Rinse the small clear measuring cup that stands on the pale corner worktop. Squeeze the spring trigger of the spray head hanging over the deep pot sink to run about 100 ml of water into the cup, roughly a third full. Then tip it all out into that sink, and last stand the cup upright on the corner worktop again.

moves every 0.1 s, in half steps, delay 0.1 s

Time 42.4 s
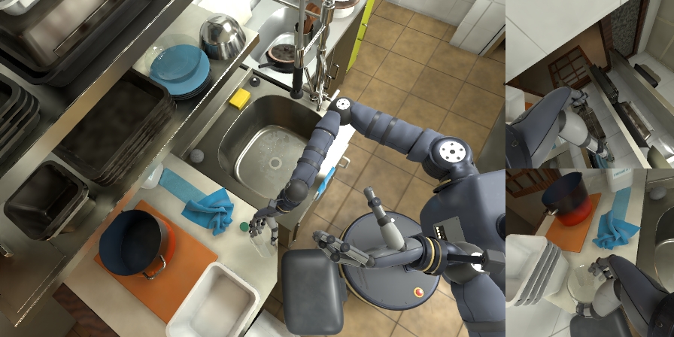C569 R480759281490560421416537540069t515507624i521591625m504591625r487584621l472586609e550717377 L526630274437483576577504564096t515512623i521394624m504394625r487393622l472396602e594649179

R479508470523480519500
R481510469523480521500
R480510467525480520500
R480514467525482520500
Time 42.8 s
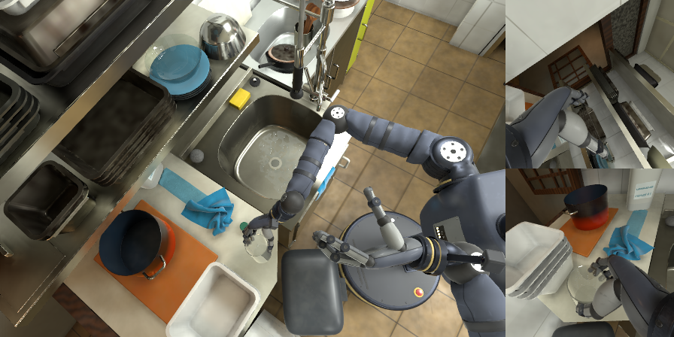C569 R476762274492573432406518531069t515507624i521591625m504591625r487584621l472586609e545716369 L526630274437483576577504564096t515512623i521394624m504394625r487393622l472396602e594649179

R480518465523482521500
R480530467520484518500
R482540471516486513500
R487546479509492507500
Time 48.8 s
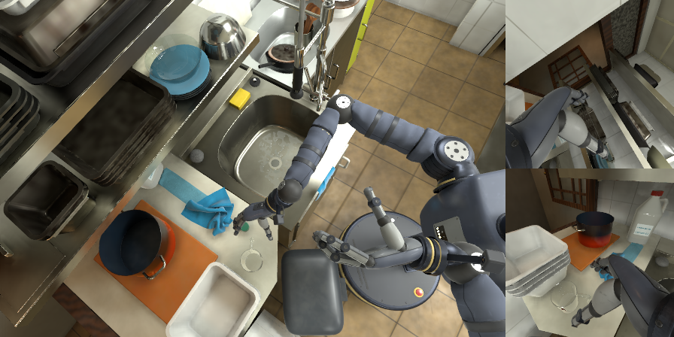C569 R473749284489582443402500519096t515488623i521605624m504605625r487606621l472603603e548707374 L526630274437483576577504564096t515512623i521394624m504394625r487393622l472396602e594649179

hold
hold
hold
hold
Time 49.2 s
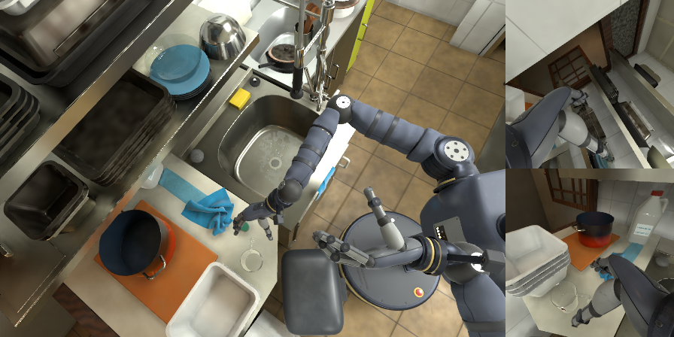C569 R473749284489582443402500519096t515488623i521605624m504605625r487606621l472603603e548707374 L526630274437483576577504564096t515512623i521394624m504394625r487393622l472396602e594649179

done
